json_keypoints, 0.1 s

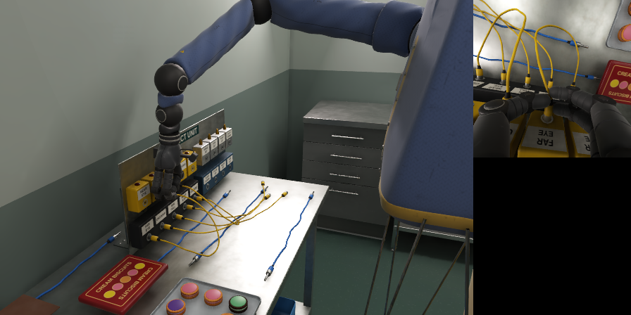R 774 13 162, 8 1 -100, -12 99 0, 0, tips 0 -14 158, 15 5 159, -15 12 160. Base. Camera 150 938 689, 37 -86 -35, -92 -39 -2
{"arm": {"points": [764.2, 11.7, 281.4, 774.7, 3.2, 161.7, 772.3, 23.1, 161.8], "thumb": [0.0, -14.4, 157.6], "index": [15.2, 4.6, 159.2], "middle": [-15.2, 11.5, 160.0]}, "base": [0.0, 0.0, 0.000]}

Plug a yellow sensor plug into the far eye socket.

{"arm": {"points": [763.7, 11.9, 281.2, 774.9, -3.3, 161.5, 770.8, 30.0, 161.6], "thumb": [0.0, -21.4, 158.6], "index": [15.2, 19.6, 160.2], "middle": [-15.2, 19.5, 160.0]}, "base": [-0.3, 0.0, 0.000]}
